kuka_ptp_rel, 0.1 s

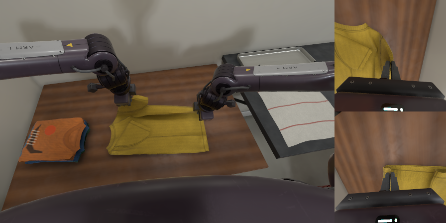R joints 91 46 -116 113 -58 -27 63, 475 -184 44, 33 -1 -94, -94 2 -34, 3. L joints 100 35 -110 107 -68 -14 69, 515 123 125, 32 0 -95, 95 -2 32, 4. Torso joints 736. Base. Camera 124 -6 632, 52 -4 -85, -8 -100 0

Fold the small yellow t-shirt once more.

R: PTP_REL {A1 -0.17, A2 0.68, A3 -0.30, A4 1.21, A5 0.88, A6 -1.88, A7 -0.08}
R: GRIP(5.7)
L: PTP_REL {A1 0.07, A2 1.03, A3 -0.10, A4 3.11, A5 -0.14, A6 -2.33, A7 1.81}
L: GRIP(6.0)
